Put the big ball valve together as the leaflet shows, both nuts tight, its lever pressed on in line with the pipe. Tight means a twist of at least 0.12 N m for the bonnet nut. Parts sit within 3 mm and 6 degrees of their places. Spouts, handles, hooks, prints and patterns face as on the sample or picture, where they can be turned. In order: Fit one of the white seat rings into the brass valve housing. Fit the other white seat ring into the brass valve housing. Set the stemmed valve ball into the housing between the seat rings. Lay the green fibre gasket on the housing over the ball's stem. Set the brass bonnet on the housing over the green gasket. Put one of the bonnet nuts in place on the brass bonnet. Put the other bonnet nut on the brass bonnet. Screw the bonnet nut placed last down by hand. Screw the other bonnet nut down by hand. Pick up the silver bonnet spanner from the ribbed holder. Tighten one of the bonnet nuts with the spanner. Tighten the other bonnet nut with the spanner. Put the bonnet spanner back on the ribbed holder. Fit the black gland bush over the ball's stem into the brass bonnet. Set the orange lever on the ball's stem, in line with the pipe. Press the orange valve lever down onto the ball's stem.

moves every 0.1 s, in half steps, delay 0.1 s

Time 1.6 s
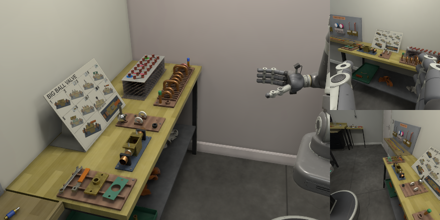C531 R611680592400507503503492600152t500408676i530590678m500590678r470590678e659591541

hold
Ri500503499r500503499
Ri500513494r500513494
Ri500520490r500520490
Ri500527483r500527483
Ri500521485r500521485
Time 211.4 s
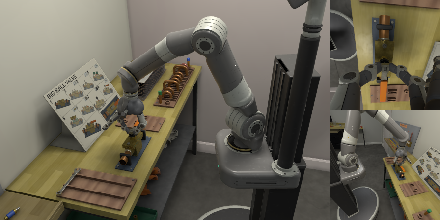C531 R451705543492600503405492530011t500482675i530615665m500516677r470615665e529585497

R500530500i500492505r500492505
R500538500i500492505r500493504
R500544500
R500544500t500524489i500494503r500494503
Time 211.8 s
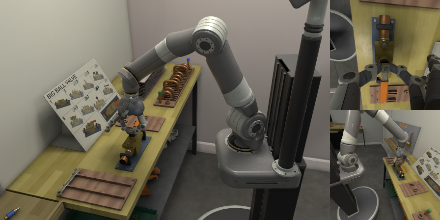C531 R451706543492600503405491530011t500483673i530606671m500517676r470606671e528585498

R500542500r500493504
R498532501t500523490i500495503r500493503
R498520501i500495502r500495502
R500504500
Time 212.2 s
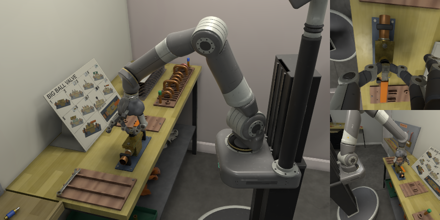C531 R451706543492600503405491530011t500483673i530600674m500517676r470598675e528585498

R500490500r500497501e504498495
R500482500i500498501e507496496
R500476500e510494501
R500482500t500526488e508494502
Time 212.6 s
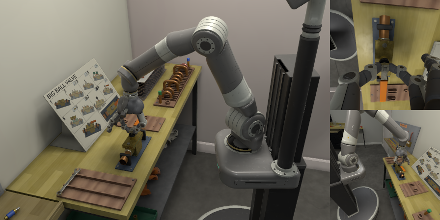C531 R451703543493600503405492530011t500482674i530596676m500516677r470595676e530585497

Re503498501
hold
hold
R500500500
R502506499500498500500
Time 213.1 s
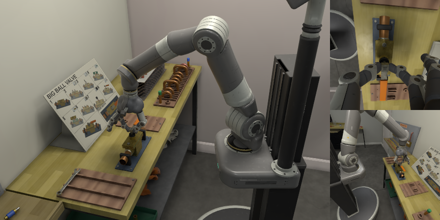C531 R451702543493600503405492530011t500481675i530595676m500516677r470594676e530585497

R503512498
R502514499
R502508499
R502502499
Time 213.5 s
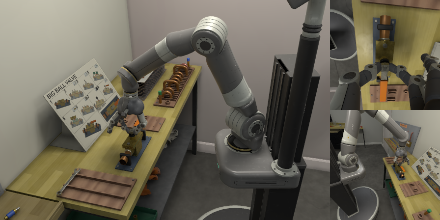C531 R451705543493600503404492529011t500481675i530595676m500516677r470594676e529585497

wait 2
R500500500t500514494m500479491
R500498500t500499500m500499500
Rt500499500m500501500
Rt500498500m500502500
Rt500497500m500503500
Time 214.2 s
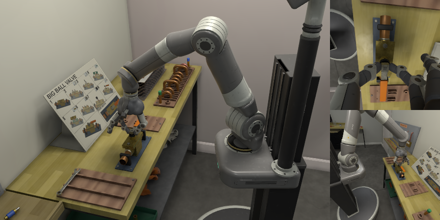C531 R451705543493600503405492529015t500480675i530595676m500518678r470594676e529585497

R500498500t500492500i500509496m500508500r500509496
R500492500t500483500i500517491m500516500r500519490
R503484501t500486500i500518489r500520489
R510466497500498504500i500515490r500517488
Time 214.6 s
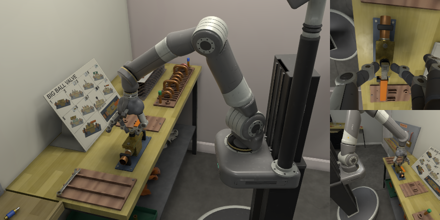C531 R451704543493600503405492529032t500472675i530604672m500527678r470603672e530585497

R518450495502498508500t500496500i500513490r500511491
R527446494503500514500i500510492r500505496
R530450492504502516500
R532454491503502514500i500503497r500505496
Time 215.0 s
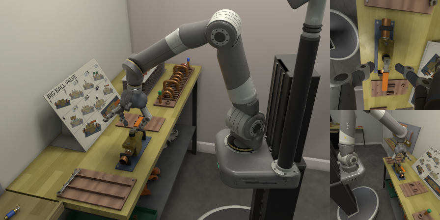C531 R455694542486599504405485528049t500463675i530621660m500535678r470617663e544580502

R533458490503500514500r500505496
R532462491506500515500i500501499r500504496e601498567
R524468493504500511500e574502541
R515478494502500508500r500503497e545502518
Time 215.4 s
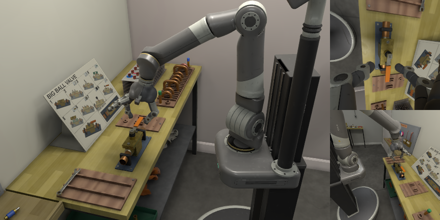C531 R462685540474596508408473528049t500463675i530624657m500535678r470622659e568577517

R505490497r500503497
hold
R500500500
Rr500503497
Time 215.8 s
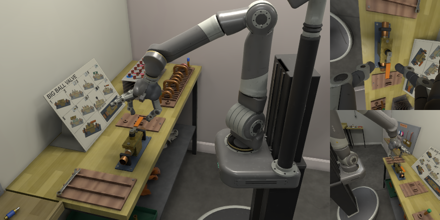C531 R464681539470595509409469527049t500463675i530625657m500535678r470621661e574578519

hold
hold
Rr500503497
hold
